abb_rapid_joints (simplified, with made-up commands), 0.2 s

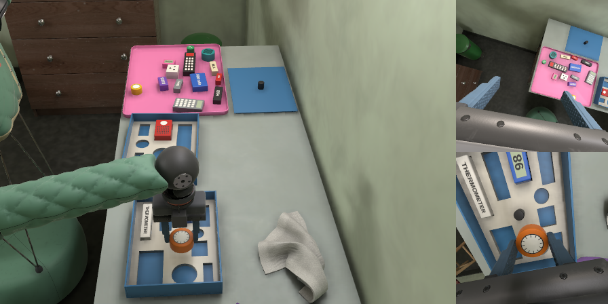R joints 122 82 -119 96 -85 92 -73, 672 -703 91, 0 1 -100, 100 -7 0, 53. L joints 137 69 -92 117 105 -103 50, 583 383 479, 43 0 -90, 0 -100 0, 110. Torso joints 545. Base. Camera 659 -1447 966, 12 75 -65, 99 -14 2
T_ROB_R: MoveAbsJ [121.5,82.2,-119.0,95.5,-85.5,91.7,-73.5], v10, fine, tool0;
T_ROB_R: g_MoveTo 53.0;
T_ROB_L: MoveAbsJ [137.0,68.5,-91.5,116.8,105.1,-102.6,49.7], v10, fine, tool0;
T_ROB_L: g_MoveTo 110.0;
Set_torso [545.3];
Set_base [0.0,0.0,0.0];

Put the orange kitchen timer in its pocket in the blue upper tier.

T_ROB_R: MoveAbsJ [120.5,82.6,-118.1,92.0,-86.4,91.8,-77.3], v200, fine, tool0;
T_ROB_R: g_MoveTo 43.0;
Set_base [0.0,0.1,0.0];
